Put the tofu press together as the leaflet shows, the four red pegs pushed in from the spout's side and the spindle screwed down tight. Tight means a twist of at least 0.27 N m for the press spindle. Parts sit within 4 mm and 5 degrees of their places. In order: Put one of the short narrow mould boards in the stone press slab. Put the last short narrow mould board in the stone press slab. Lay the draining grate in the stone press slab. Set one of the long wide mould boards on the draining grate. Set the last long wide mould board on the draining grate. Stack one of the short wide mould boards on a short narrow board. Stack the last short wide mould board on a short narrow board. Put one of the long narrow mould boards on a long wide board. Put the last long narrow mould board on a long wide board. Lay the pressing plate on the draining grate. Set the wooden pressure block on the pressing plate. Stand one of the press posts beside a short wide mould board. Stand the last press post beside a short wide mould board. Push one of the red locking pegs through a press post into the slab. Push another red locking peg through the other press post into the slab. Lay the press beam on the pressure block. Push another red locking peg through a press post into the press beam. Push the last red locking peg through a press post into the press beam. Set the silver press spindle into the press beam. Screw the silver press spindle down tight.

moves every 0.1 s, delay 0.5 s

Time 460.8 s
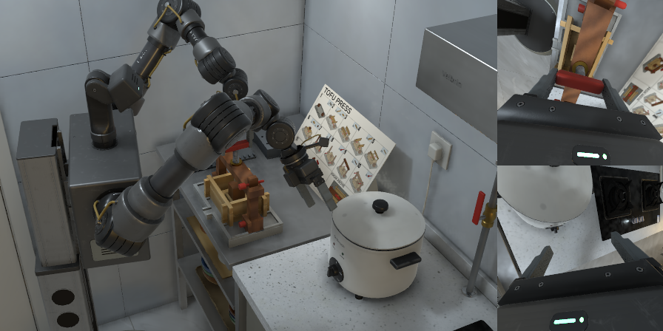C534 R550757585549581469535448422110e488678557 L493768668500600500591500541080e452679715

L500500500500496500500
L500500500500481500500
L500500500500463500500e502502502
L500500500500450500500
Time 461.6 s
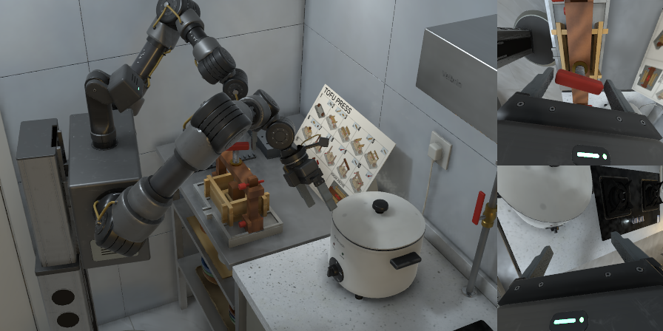C534 R549757585549581469535448422110e488678557 L494768668500600500597500525094e452678715

L500500500500444500500
L500500500500444500500e504504502
L500500500500443501500
L500500500500443501500
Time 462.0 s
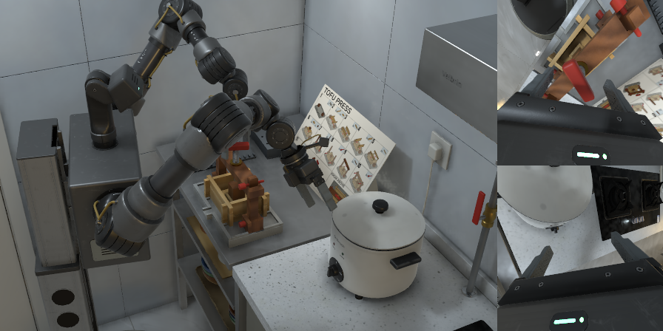C534 R550757585549581469535448422110e488678557 L493768668500600500550500586094e453680716

L500500500501443500500e504504502
L500500500501443500500
L499500500500444500500e502503502
L499500500500446500500
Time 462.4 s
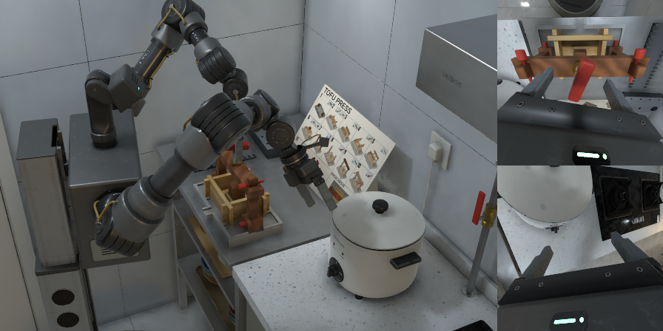C534 R550757585549581469535448422110e488678557 L494768668500600500472500596094e455682718

L500500500500453500500
L500500500500471500500
L500500500500489500500
hold
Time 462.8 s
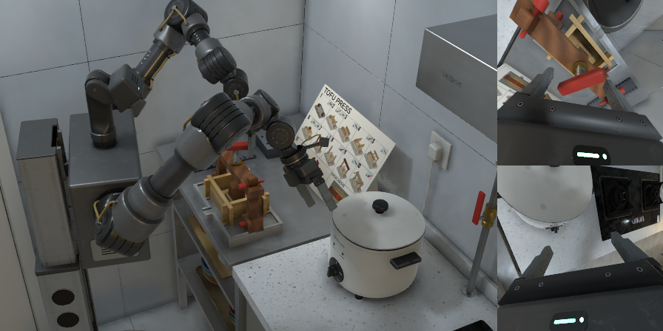C534 R550757585549581469535448422110e488678557 L493768668500600500411500545094e457684719

hold
L500500500500500500474
hold
hold
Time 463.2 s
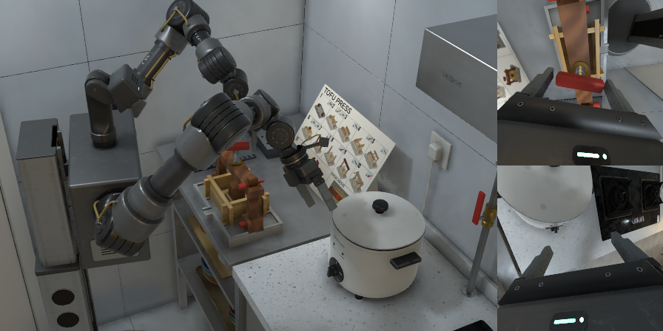C534 R550757585549581469535448422110e488678557 L493768668500600500400500493094e458686720

hold
L500500500500503500500
L500500500500518500500
L500500500500535500500e496495496
L500500500500549500500
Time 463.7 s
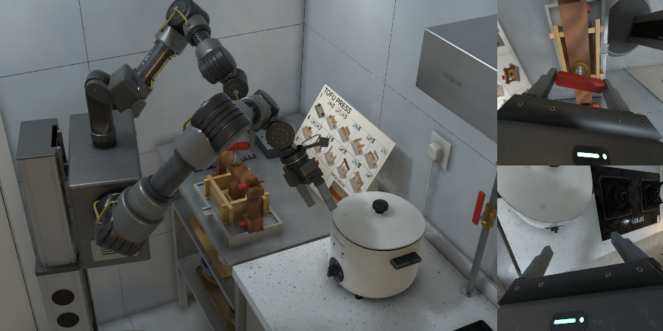C534 R550757585549581469535448422110e488678557 L493768668500600500400500492080e458686720

L500500500500557500500
L500500500500561500500e496494496
L500500500500563500500
L499500500500561500500
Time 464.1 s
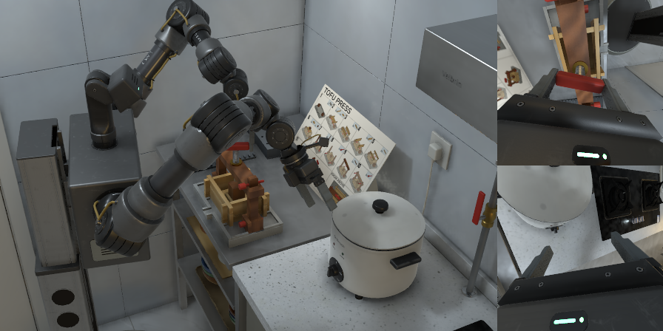C534 R549757585549581469535448422110e488678557 L493768669500600500400500502079e458686720

L499500500500562500500e495494495
L500500500500562500500
L500500500500562500500
L500500500500562500500e496494495
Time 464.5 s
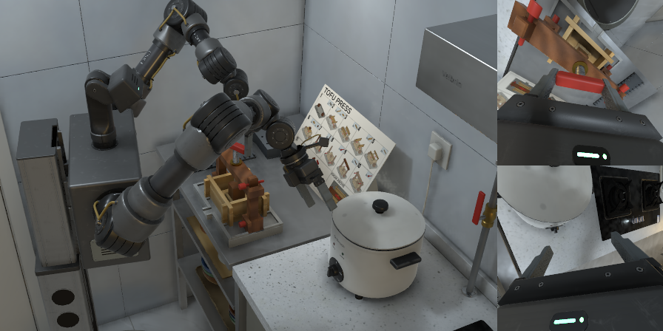C534 R550757585549581468535448422110e488678557 L494769669500600500431500572079e456683718

L500500500500561500500
L499500500500560500500
L500500500500555500500e495495495
L500500500500544500500
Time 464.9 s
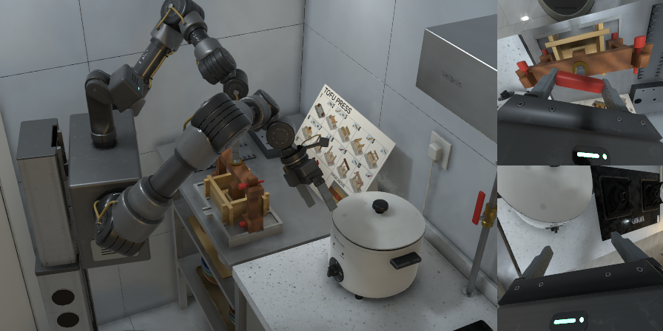C534 R550757585549581469535448422110e488678557 L494769668500600500512500599079e454681717

L500500500500531500515
L500500500500516500500
L500500500500506500500
hold
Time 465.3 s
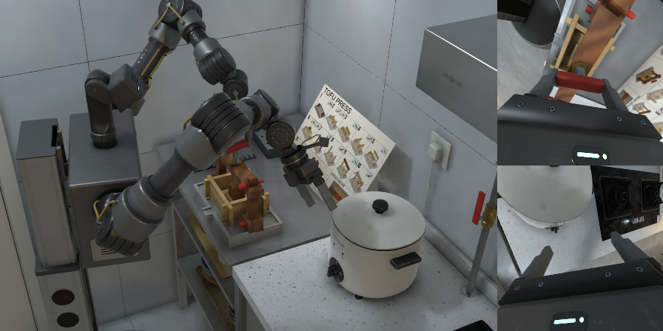C534 R550757585549581469535448422110e488678557 L493769668500600500584500554079e453679715

L500499500500497500500
L500499500500480500500
L500500500500462500500
L500500500500450500500e503503503
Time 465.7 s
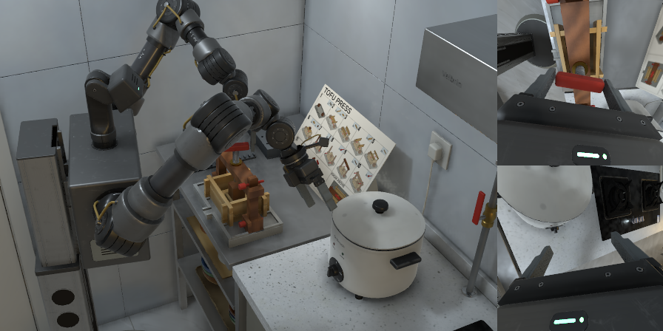C534 R549757585549581469535448422110e488678557 L493769668500600500600500510094e452678714

L500500501500444500500
L500500500500442500500
L499500500500442500500e504505503
L500500500500443500500
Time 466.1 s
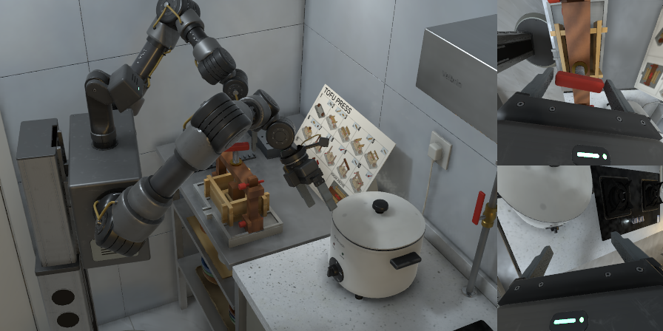C534 R549757585549581469535448422110e488678557 L494769668500600500598500520094e452678714

L500500500501442500500
L500500500500442500500e504504502
L499500500500442500500
L499500500500442500500
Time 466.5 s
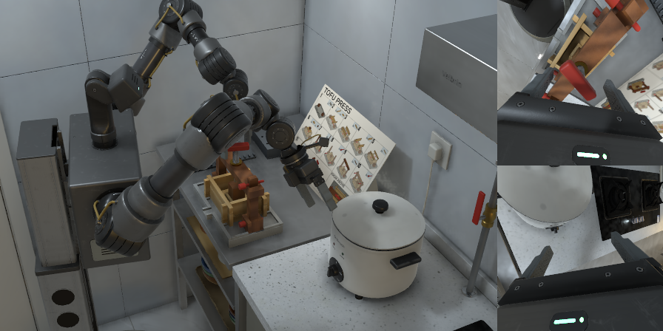C534 R550757585549581469535448422110e488678557 L494769668500600500557500582094e454680716

L499500500500442500500e504505502
L500500500500442500500
L500500500500443500500
L500500500500446500500e504504501
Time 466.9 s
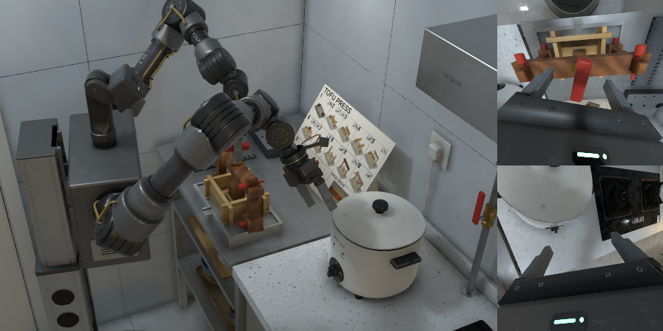C534 R550757585549581469535448422110e488678557 L494769669500600500478500598094e455682718

L500500500500451500500
L500500500500470500500
hold
L500500500500498501500
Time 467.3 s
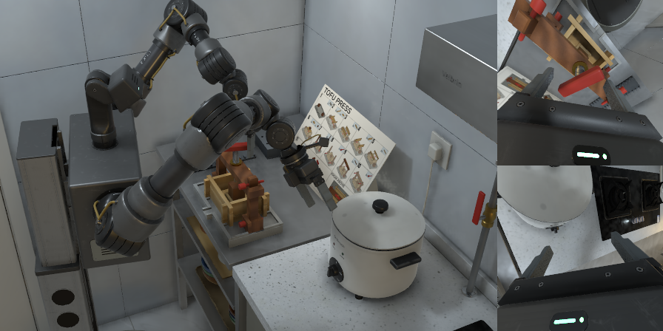C534 R550757585549581469535448422110e488679557 L493769669500600500413500549094e457684719

hold
hold
L500500500500501500474
hold
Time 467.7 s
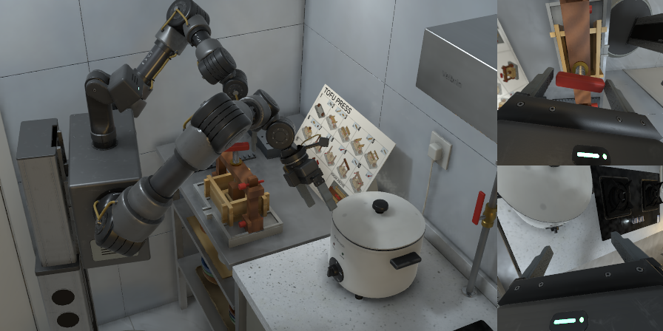C534 R550757585549581469535448422110e488678557 L493769668500600500401500486094e458686720

hold
hold
hold
hold
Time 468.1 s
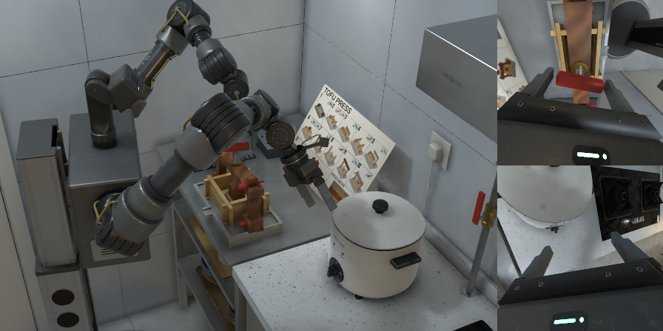C534 R550757585549581469535448422110e488678557 L494769668499600500401499485094e458686720

L500500500500508500500
L500500499500523500500
L500500499500538500500e496495497
L500500500500549500500
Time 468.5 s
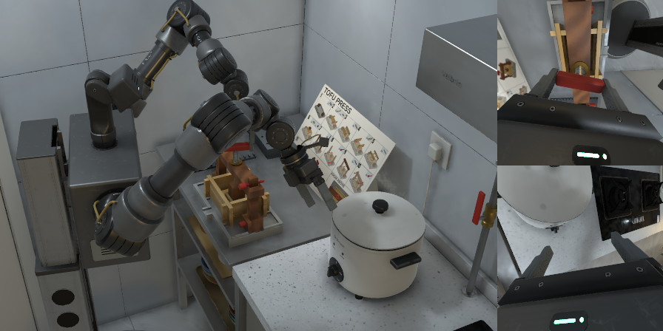C534 R549757585549581469535448422110e488678557 L494769669499600500401499485080e458686720

L500500500500554500500
L500500500500556500500e496495497
L500500499500556500500
L499500500500556500500
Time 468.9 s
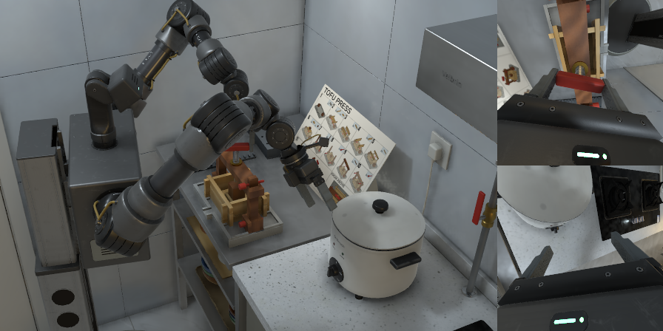C534 R549757585549581469535448422110e488678557 L494769668499600500400499500079e458686720

L499500500500556500500e496494497
L500500500500556500500
L500500500500556500500
L500500500500556500500e495495495
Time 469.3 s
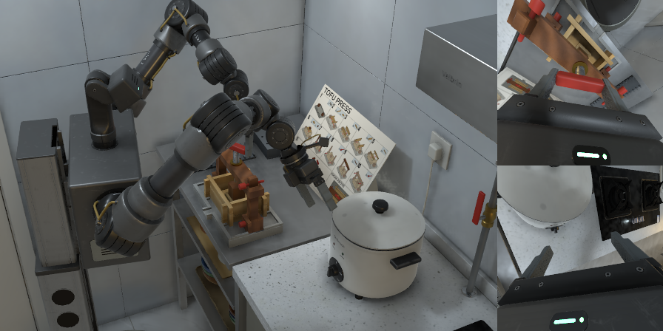C534 R550757585549581468535448422110e488679557 L494769668499600500426500567079e457684718

L500500500500555501500
L500500500500555501500
L500500500500554500500e496495495
L499500500500552500500
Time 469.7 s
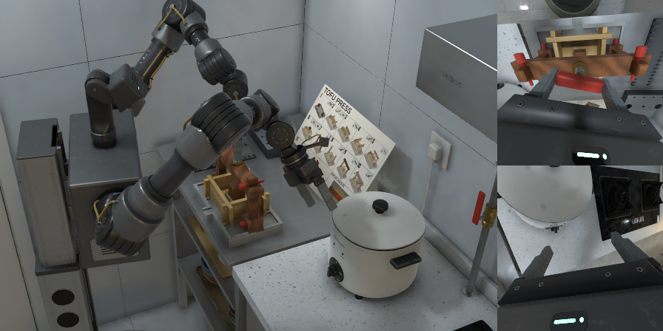C534 R550757585549581468535448422110e488678557 L494769668500600500496500600079e455682717

L499500500500545500500
L500500500500533500500
L500500500500521501515
L500500500500510500500
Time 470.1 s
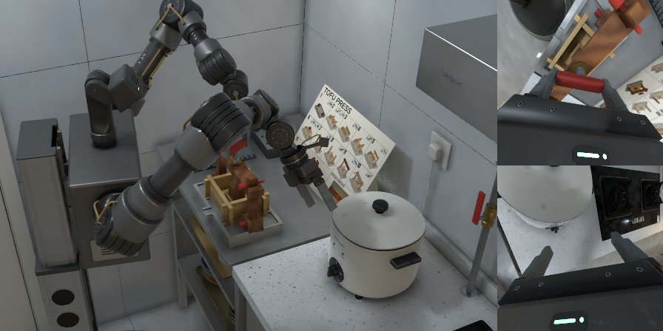C534 R549757585549581469535448422110e488678557 L494769668500600500570500572079e454680716

hold
hold
L500500500501489501500
L500500500501471501500e501500499
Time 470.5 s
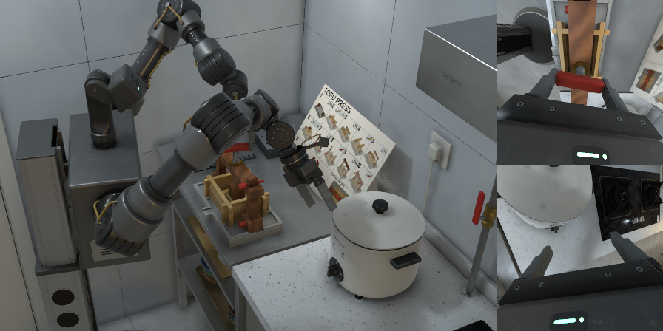C534 R549757585549581469535448422110e488678557 L493770668500600500599500517079e452679715

L500500500500454500500
L500500500500446499500
L500500500500443500500e504504503
L500500500500442500500
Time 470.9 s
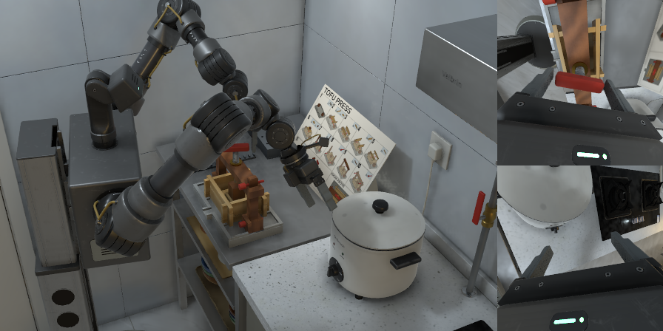C534 R549757585549581469535448422110e488678557 L493770668500600500600500508094e452679715

L499500500500442500500
L499500500500442500500
L500500500501442500500e503503501
L500500500501442500500
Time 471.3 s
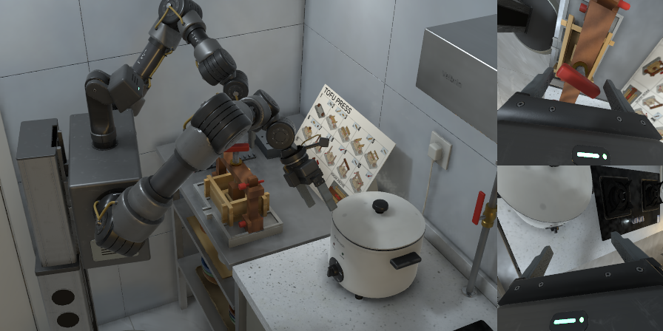C534 R550757585549581469535448422110e488678557 L494770668500600500580500560094e453680716

L500500499500442500500
L500500499500442500500e504505504
L500500501500442500500
L500500501500442500500
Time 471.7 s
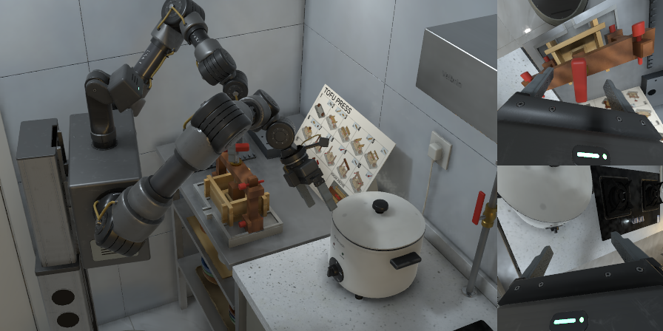C534 R550757585549581469535448422110e488678557 L493770668500600500510500600094e455682718

L500500500500444500500e503504502
L500500499500447500500
L499499500500461500500
L499500500500481500500
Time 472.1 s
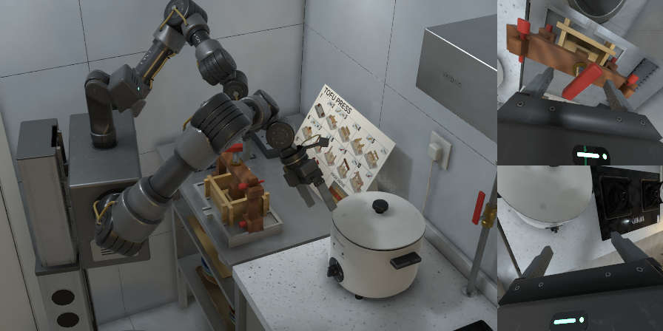C534 R550757585549581469535448422110e488678557 L494770668500600500433500574094e457684718

L500500500
hold
L500500500500500501500
hold
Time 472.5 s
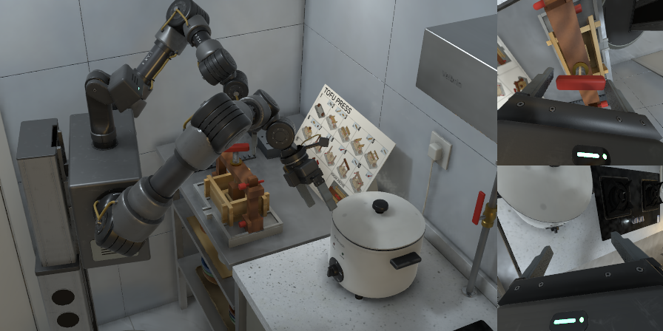C534 R550757585549581469535448422110e488679557 L494770668500600500400500504094e458686719

hold
L500500500500500500474
hold
hold
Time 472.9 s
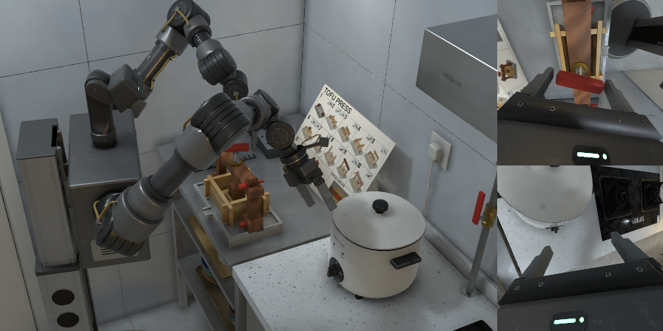C534 R550757585549581469535448422110e488679557 L494770668500600500401500487094e458686720

hold
hold
hold
L500500500500503500500
L500500500500516499500
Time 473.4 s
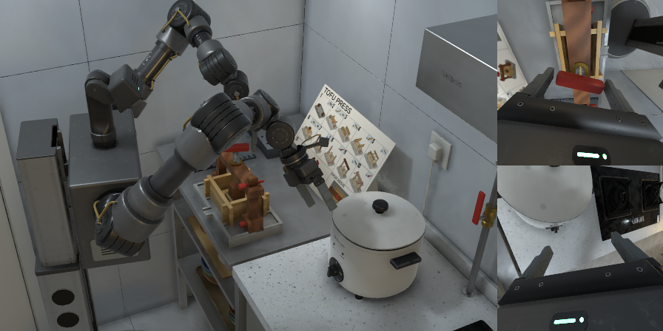C534 R550757585549581469535448422110e488679557 L494770668499600500401499486086e459686720

L499500500500531499500e496495498
L500500500500544500500
L500500500500551500500
L500500500500554500500e496495497
L500500500500555500500
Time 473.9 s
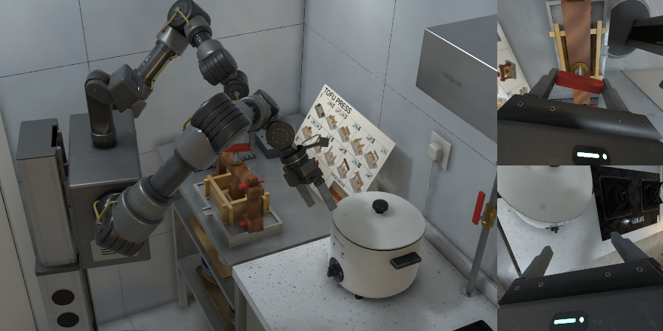C534 R550757585549581469535448422110e488679557 L494770668499600500401499488080e459686720

L500500500500557500500
L500500500500556500500e496495497
L500500500500556500500
L500500500500556500500
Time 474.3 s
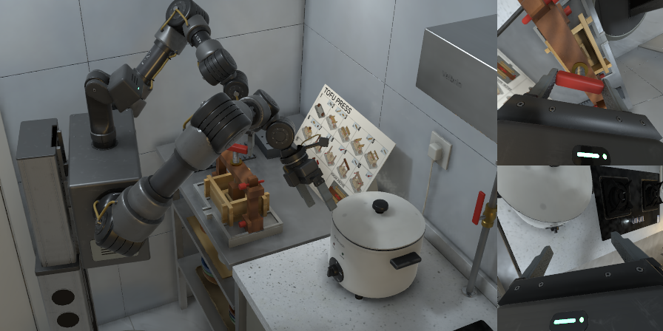C534 R549757585549581469535448422110e488678557 L493770668499600500410499543080e458685719

L499500500500555500500e495495496
L500500500500555500500
L500500500500556500500
L500500500500555500500e496495496
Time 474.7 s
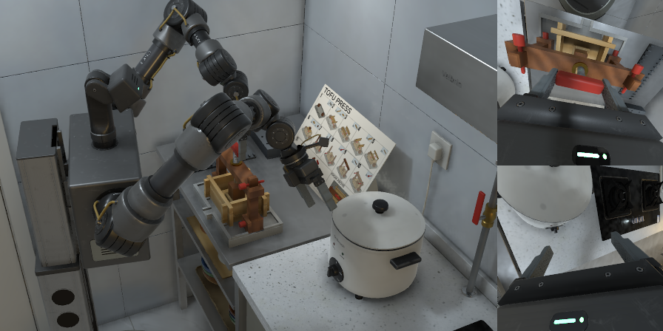C534 R549757585549581468535448422110e488678557 L493770668500600500468500595080e456683718

L500500500500554500500
L500500500500549500500
L500500499500539500500
L500500500500528501514e497496496
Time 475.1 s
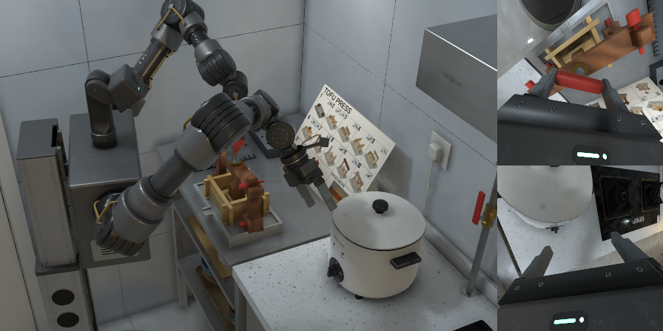C534 R550757585549581469535448422110e488679557 L493770668500600500546500589080e454681716

L500500500500515501500
hold
hold
hold
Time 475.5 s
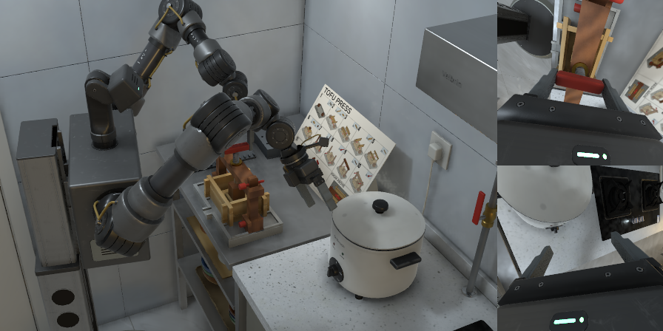C534 R549757585549581469535448422110e488679557 L493770668500600500594500533080e453680715

hold
L500500500500497500500
L500500500500481500500
L500500500500462499500
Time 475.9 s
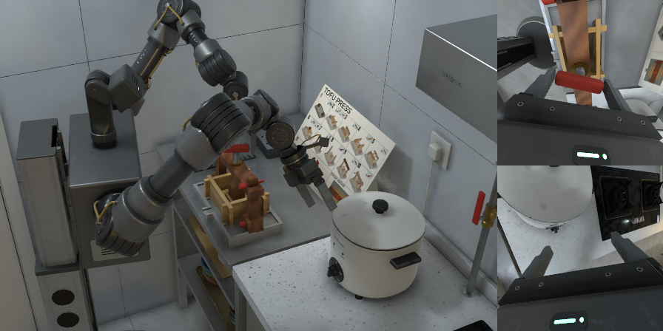C534 R550757585549581469535448422110e488679557 L493770668499600500600501507094e452679714

L500500500500450499500
L499500500500445500500e503503502
L499499500500443500500
L500499500500443500500
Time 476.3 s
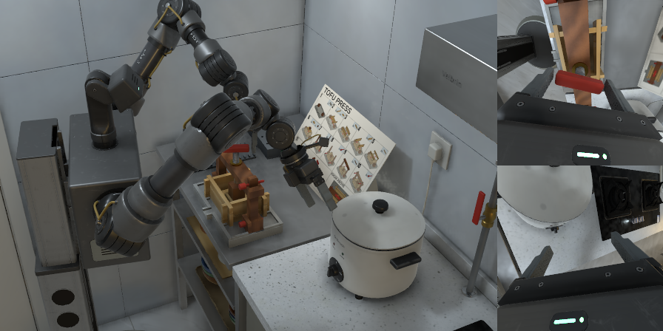C534 R550757585549581469535448422110e488679557 L494770668499600500599501512094e452679714

L500500500500442500500
L500500500500443500500e504504502
L500500500500443500500
L500500500501444500500
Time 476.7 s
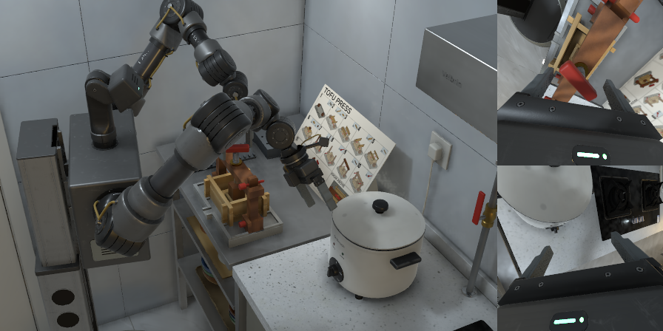C534 R550757585549581468535448422110e488678557 L493770668500600500567500574094e454680716

L500500499500443500500e504504501
L500500500500443500500
L499500500500443500500
L499500500500443500500e503504502
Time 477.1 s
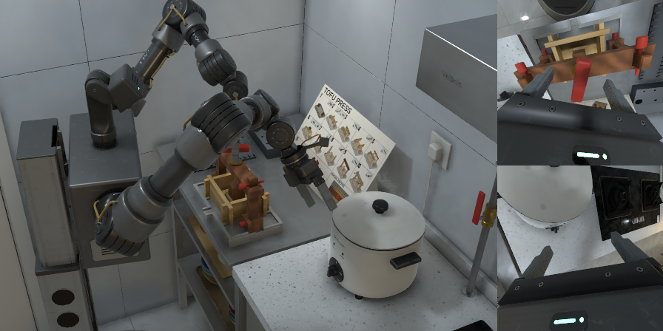C534 R550757585549581468535448422110e488678557 L494770668500600500491500600094e455682718

L500500500500446500500
L500500500500453500500
L500500500500470500500
hold
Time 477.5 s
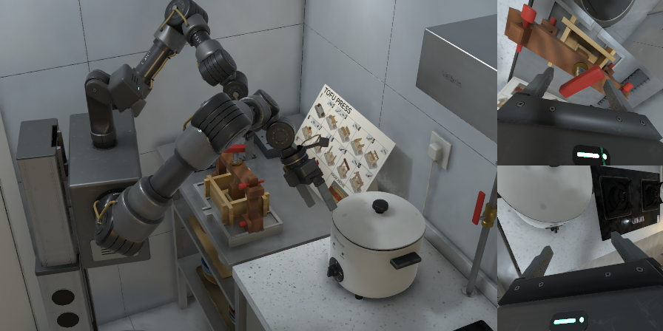C534 R550757585549581469535448422110e488678557 L493770668500600500422500562094e457684719

hold
hold
L500500500500500500474
hold
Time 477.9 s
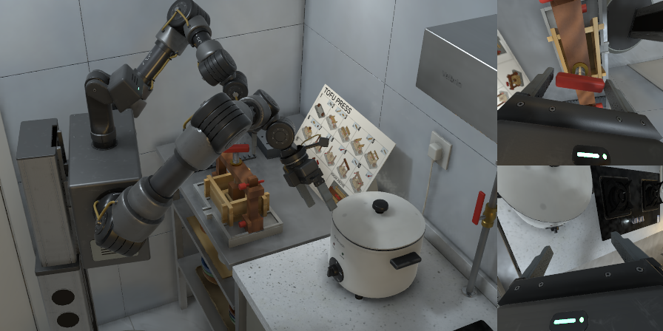C534 R549757585549581469535448422110e488678557 L493770668500600500400500495094e458686720

hold
hold
hold
hold
L500500500500509500500
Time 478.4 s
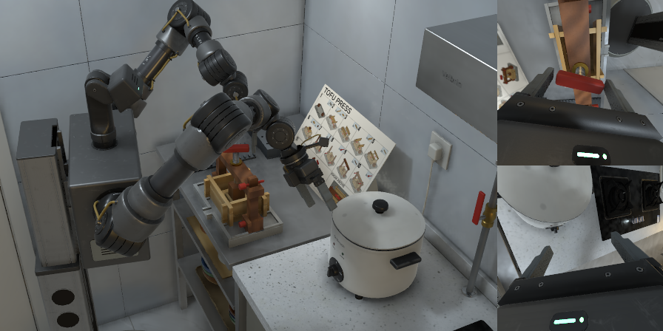C534 R549757585549581469535448422110e488678557 L494770668500600500400500491094e459686720

L500500500500524500500e497496496
L500500500500538501500
L500500500501549500500
L499500500500555500500
L499500500500557500500e496494495
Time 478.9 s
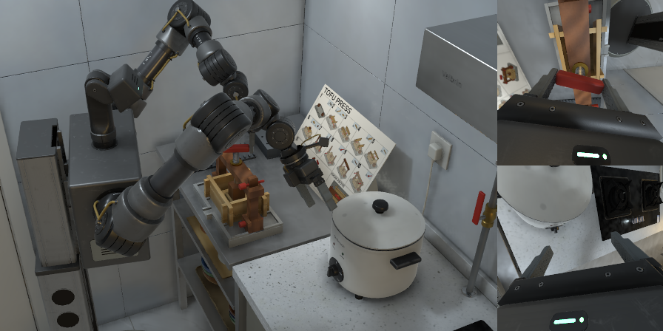C534 R549757585549581469535448422110e488678557 L493770668500600500400500491080e459686720

L500500500501555501500
L500500500501556501500
L500500500501557501500
L499500500500557501500e496494494
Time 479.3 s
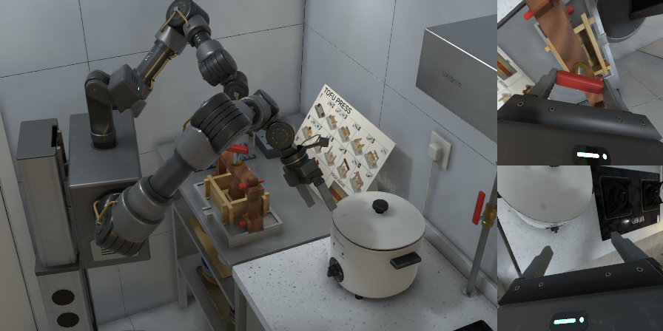C534 R549757585549581469535448422110e488679557 L494770668500600500408500538080e458685719

L499500500501556501500
L499500500501557500500
L500500500501556500500e496494495
L500500500500556501500
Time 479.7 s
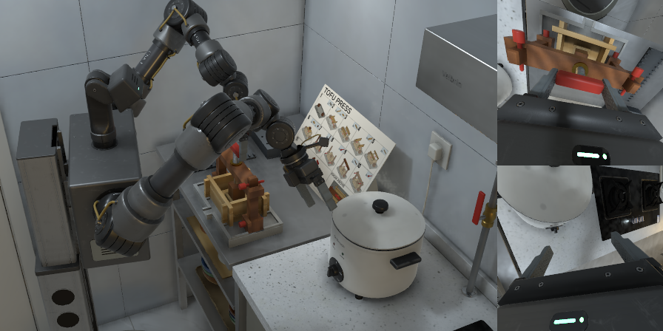C534 R549757585549581469535448422110e488678557 L494771668500600500464500593080e456683718

L500500500500553501500
L500500500500547500500e496495495
L500500500500539500500
L500500500500531500500
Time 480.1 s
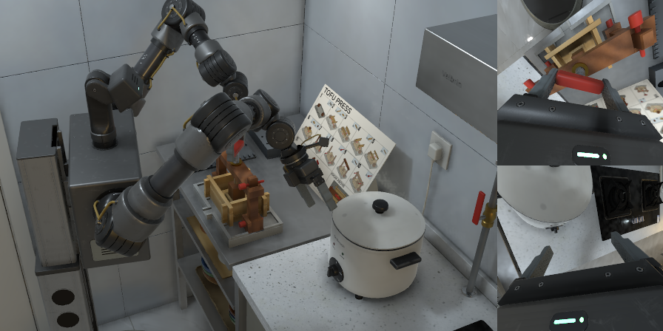C534 R549757585549581469535448422110e488678557 L493771668500600500543500590080e455682717

L500500500500527500500
L500499500500524500500
L500499500500521500500
L500500500500519500500
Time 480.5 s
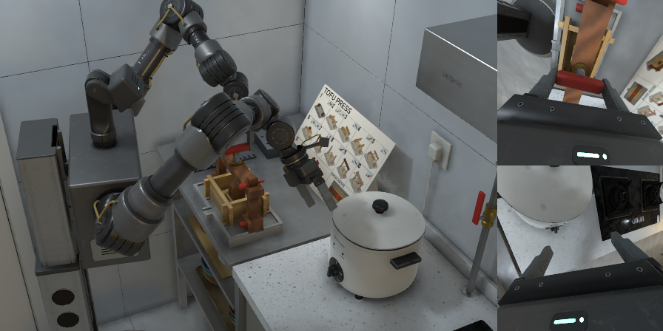C534 R550757585549581468535448422110e488678557 L494771668499600500593500537080e454680715

L499500500500518500500
L499500500500517500500
L500500500500516500500e497496496
L500500500500515500500
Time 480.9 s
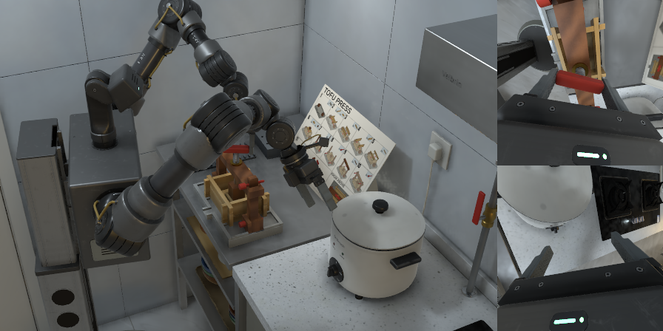C534 R550757585549581468535448422110e488678557 L494771668500600500600500497080e453679714

L500500500500514500500
L500500500500513500500
L500500500500511500500
hold
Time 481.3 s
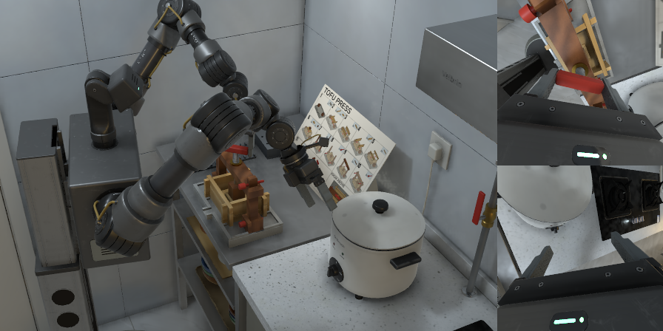C534 R549757585549581469535448422110e488678557 L493771668500600500596500472080e453678714

hold
hold
hold
hold
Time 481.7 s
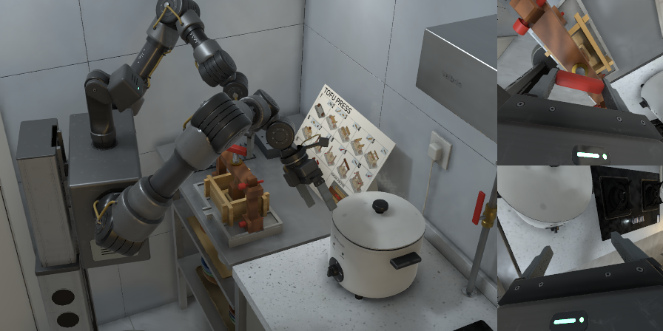C534 R549757585549581469535448422110e488678557 L493771668500600500589500454080e452677713

L500500500500500499500
L500500500500499499500
L501500500500499500500
L500500500500498500516
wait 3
